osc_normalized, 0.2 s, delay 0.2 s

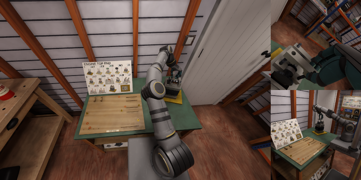R 551 -172 256, -2 0 -100, -32 -95 0, 10, tips 13 27 104, 20 50 106, 5 50 105. Base. Camera 18 154 745, 65 -4 -76, -6 -100 0

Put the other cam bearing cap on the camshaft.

[0.007, 0.001, -0.028, -0.029, -0.011, -0.001, 1.00, 0.000, 0.000, 0.000, 0.000, 0.000, 0.000, 0.000, 0.000, 0.000, 0.000, 0.000, 0.000]
